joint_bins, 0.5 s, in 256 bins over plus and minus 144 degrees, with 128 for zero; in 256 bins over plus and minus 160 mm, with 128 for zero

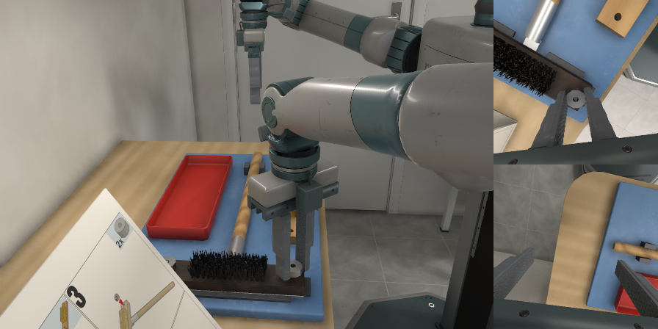R joints 106 66 -81 126 -71 105 -106, 444 -346 169, 0 0 -100, 20 98 0, 128. L joints 117 49 -116 126 -79 76 6, 483 239 62, 0 0 -100, -91 -41 0, 27. Torso joints 555. Camera 613 765 505, -11 -89 -44, -99 14 -4

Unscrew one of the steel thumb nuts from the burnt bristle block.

128 128 128 128 128 128 128 255 131 127 125 128 129 126 177 34 128
